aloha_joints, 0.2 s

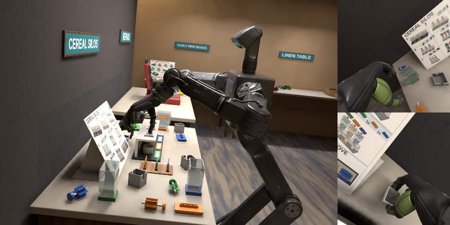R joints 88 37 -124 74 -120 29 -118, 619 -253 44, -1 0 -100, 100 6 -1, 45, tips 15 17 124, 24 77 126, 6 77 125, -10 40 63, -21 39 57. L joints 58 79 -42 110 73 -74 28, 472 400 291, 1 0 -100, -100 0 -1, 58, tips 15 -10 124, 24 -83 126, 6 -83 126, -10 -40 66, -21 -39 59. Torso joints 425. Base. Camera 369 1462 605, 1 -97 -22, -99 -3 10
[1.015, 1.386, -0.733, 1.921, 1.272, -1.294, 0.486, 0.60, 0.015, -0.010, 0.124, 0.024, -0.083, 0.126, 0.006, -0.083, 0.126, -0.010, -0.040, 0.066, -0.021, -0.039, 0.059, 1.539, 0.647, -2.168, 1.294, -2.097, 0.508, -2.067, 0.47, 0.015, 0.017, 0.124, 0.024, 0.077, 0.126, 0.006, 0.077, 0.125, -0.010, 0.040, 0.063, -0.021, 0.039, 0.057, 0.425, 0.000, 0.000, 0.000]

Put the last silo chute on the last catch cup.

[1.005, 1.391, -0.737, 1.925, 1.268, -1.280, 0.490, 0.60, 0.015, -0.010, 0.124, 0.024, -0.084, 0.126, 0.006, -0.084, 0.126, -0.010, -0.040, 0.066, -0.022, -0.039, 0.059, 1.548, 0.681, -2.123, 1.332, -2.093, 0.550, -2.101, 0.31, 0.016, 0.034, 0.122, 0.023, 0.067, 0.124, 0.006, 0.067, 0.123, -0.010, 0.040, 0.060, -0.020, 0.040, 0.055, 0.429, 0.000, 0.000, 0.000]
